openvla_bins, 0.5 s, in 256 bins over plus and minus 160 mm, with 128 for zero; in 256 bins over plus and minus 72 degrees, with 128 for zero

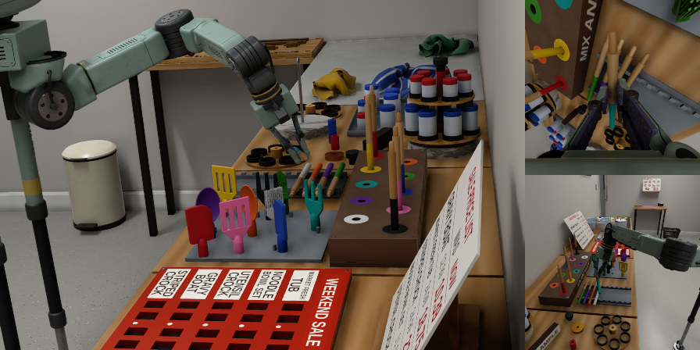R 79 -53 1910, 45 77 46, -86 51 -1, 13. Base. Camera 655, -8 -95 -31

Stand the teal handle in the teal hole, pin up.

162 100 84 86 113 84 0 128 128 128
